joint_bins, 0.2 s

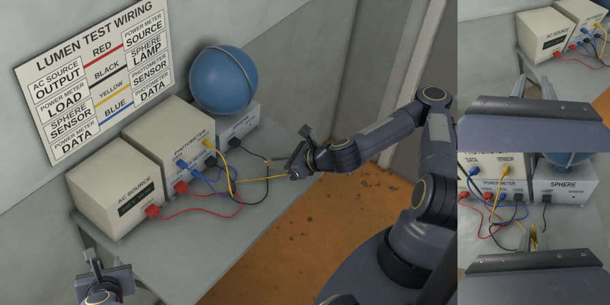R joints 59 76 75 135 32 -68 75, 489 -151 78, 81 17 -56, 21 -98 0, 12. L joints 72 31 49 96 22 35 88, 535 384 160, 67 -47 -57, -57 -82 0, 31. Torso joints 526. Base. Camera -38 630 1138, 45 -50 -74, -75 -67 0

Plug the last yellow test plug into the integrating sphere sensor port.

143 126 129 112 128 144 119 0 128 128 128 128 128 128 128 72 129 128 128 128
